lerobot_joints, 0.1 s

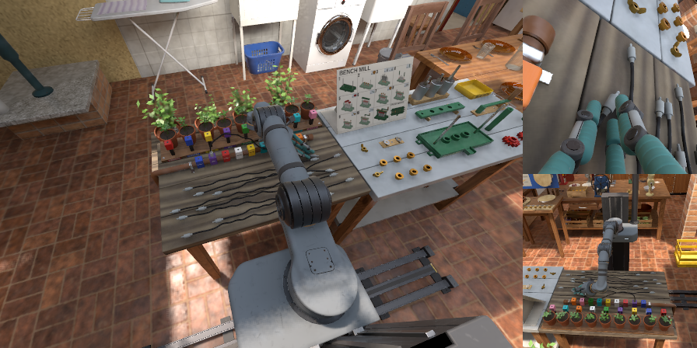R joints 6 -3 83 54 -79 92 -158, 593 -261 24, -32 -75 -57, -23 -53 82, 21. Torso joints 765. Base. Head -17 54. Camera 10 147 790, 56 -17 -81, -29 -96 0
{"j1.pos": 5.6, "j2.pos": -2.9, "j3.pos": 83.4, "j4.pos": 53.9, "j5.pos": -79.3, "j6.pos": 91.8, "j7.pos": -157.9, "grip.pos": 17, "t1.pos": 765.1, "forward.pos": 0.0, "left.pos": 0.0, "turn_left.pos": 0.0, "pan.pos": -16.9, "tilt.pos": 54.0}

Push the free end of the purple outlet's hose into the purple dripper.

{"j1.pos": 6.0, "j2.pos": -2.8, "j3.pos": 83.5, "j4.pos": 54.6, "j5.pos": -79.4, "j6.pos": 90.9, "j7.pos": -157.1, "grip.pos": 10, "t1.pos": 765.1, "forward.pos": 0.0, "left.pos": -0.1, "turn_left.pos": 0.0, "pan.pos": -16.9, "tilt.pos": 54.0}
